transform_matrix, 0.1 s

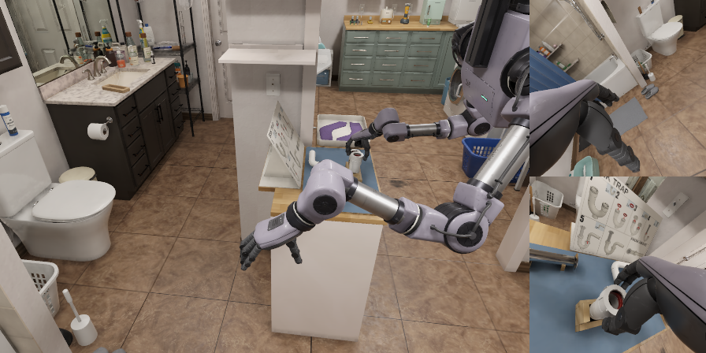R 315 -391 162, -1 -1 -100, 81 -59 0, 62, tips 15 8 124, 24 85 125, 5 85 126, -11 40 66, -27 38 59. L 592 425 331, 0 0 -100, -100 0 0, 96, tips 15 12 123, 26 -105 124, 5 -106 125, -16 -106 122, -40 -102 103. Base. Camera 522 996 919, 12 -83 -54, -99 -14 -2
right matrix: 0.587 0.810 -0.007 0.315 0.810 -0.587 -0.007 -0.391 -0.010 -0.002 -1.000 0.162; gripper: 0.062; thumb: 0.015 0.008 0.124; index: 0.024 0.085 0.125; middle: 0.005 0.085 0.126; ring: -0.011 0.040 0.066; little: -0.027 0.038 0.059
left matrix: 0.000 -1.000 -0.001 0.592 -1.000 0.000 -0.001 0.425 0.001 0.001 -1.000 0.331; gripper: 0.096; thumb: 0.015 0.012 0.123; index: 0.026 -0.105 0.124; middle: 0.005 -0.106 0.125; ring: -0.016 -0.106 0.122; little: -0.040 -0.102 0.103
base: 0.000 0.000 0.000

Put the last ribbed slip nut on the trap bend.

right matrix: 0.190 0.982 -0.004 0.315 0.982 -0.190 -0.001 -0.390 -0.002 -0.004 -1.000 0.163; thumb: 0.014 0.008 0.124; index: 0.024 0.086 0.125; ring: -0.011 0.040 0.065; little: -0.027 0.038 0.060
left matrix: 0.000 -1.000 0.000 0.593 -1.000 0.000 0.000 0.425 0.000 0.000 -1.000 0.331
